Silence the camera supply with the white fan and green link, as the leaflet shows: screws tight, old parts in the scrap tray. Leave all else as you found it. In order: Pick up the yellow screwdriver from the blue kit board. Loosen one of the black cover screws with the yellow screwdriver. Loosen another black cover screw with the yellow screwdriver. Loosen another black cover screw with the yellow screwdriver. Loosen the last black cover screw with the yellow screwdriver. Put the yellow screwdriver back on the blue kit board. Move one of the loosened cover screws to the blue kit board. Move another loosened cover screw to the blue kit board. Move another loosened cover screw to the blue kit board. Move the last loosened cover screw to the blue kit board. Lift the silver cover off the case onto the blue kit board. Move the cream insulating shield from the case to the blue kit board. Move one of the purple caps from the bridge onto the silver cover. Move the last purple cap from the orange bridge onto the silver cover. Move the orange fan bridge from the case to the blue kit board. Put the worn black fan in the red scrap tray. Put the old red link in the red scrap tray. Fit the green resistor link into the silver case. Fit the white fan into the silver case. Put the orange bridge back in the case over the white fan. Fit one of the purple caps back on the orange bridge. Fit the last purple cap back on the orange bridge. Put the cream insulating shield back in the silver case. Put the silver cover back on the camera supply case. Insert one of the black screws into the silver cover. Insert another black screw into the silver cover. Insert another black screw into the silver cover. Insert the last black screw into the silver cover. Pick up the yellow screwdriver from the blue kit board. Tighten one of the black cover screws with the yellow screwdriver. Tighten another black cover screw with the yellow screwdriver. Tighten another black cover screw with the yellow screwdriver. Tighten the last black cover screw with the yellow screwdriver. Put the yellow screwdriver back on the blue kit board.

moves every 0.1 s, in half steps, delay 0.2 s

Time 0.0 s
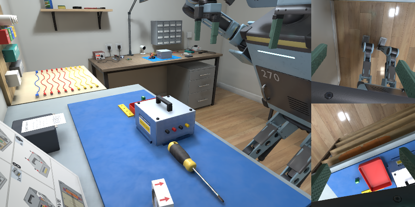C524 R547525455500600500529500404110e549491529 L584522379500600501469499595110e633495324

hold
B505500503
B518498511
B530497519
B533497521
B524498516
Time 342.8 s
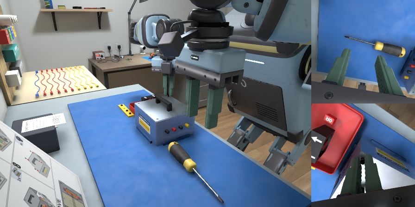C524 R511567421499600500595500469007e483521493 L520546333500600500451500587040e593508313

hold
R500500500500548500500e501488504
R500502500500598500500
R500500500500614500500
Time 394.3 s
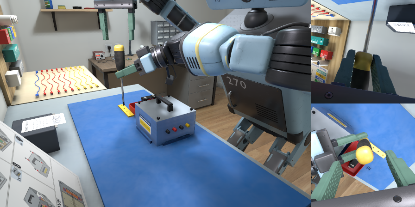C524 R472518409499600498402500519070e500485478 L469544410410539517481500402026e561519335

R500562500
R500548500
R500530500
R500514500
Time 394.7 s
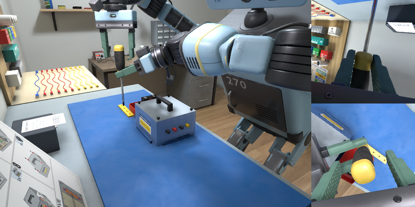C524 R471532410499600498402500519070e496490482 L469544410410539517481500402026e561519335

hold
R500500500
R502500500500500500460
R500500500500500500460
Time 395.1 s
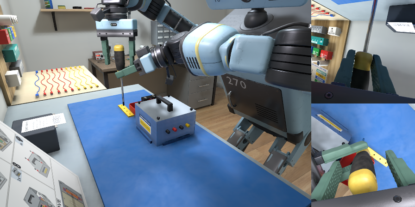C524 R471536410499600498402500519070e495491483 L469544410410539517481500402026e561519335

R500500500500500500460
R500500500500500500460
R500500500500500500467
hold
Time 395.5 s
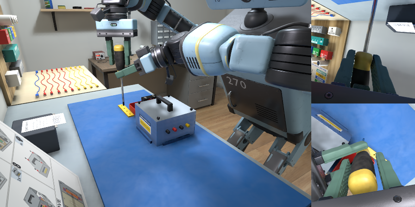C524 R471536410499600498402500519033e495491483 L469544410410539517481500402026e561519335

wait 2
L502500500500500500529
hold
L500500500
hold
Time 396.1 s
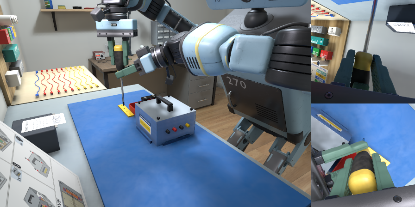C524 R471536410499600498402500519028e495491483 L469544410410539517481500402033e561519335

hold
hold
L506498499
L517492497
L536484492
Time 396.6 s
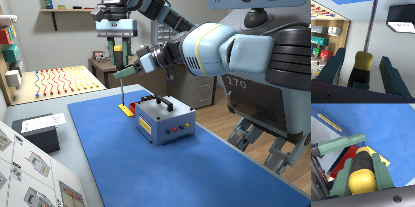C524 R471536410499600498402500519028e495491483 L469544410410539517481500402055e561519335

L559474488
L568474479494504499500e543466463
L562482470481510495500
L550492458467516488500
